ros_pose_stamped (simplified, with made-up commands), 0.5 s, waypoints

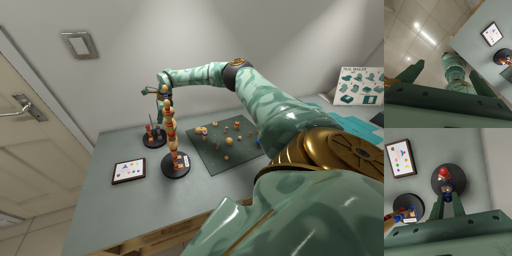R 616 -317 133, 15 27 -95, 87 -49 -1, 20. L 418 200 380, 0 0 -100, 0 -100 0, 110. Base. Head -46 42. Camera 136 -60 551, 52 -53 -67, -72 -70 0
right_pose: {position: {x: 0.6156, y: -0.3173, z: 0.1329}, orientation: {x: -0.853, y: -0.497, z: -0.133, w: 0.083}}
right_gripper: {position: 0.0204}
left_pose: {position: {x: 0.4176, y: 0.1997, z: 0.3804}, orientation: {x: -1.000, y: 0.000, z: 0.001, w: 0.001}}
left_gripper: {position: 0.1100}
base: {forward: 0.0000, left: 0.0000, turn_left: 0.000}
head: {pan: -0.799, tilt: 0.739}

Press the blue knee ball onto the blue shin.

right_pose: {position: {x: 0.6219, y: -0.3076, z: 0.1255}, orientation: {x: -0.854, y: -0.497, z: -0.133, w: 0.082}}
right_gripper: {position: 0.0004}
left_pose: {position: {x: 0.4175, y: 0.1999, z: 0.3804}, orientation: {x: -1.000, y: 0.000, z: 0.000, w: 0.000}}
head: {pan: -0.792, tilt: 0.740}
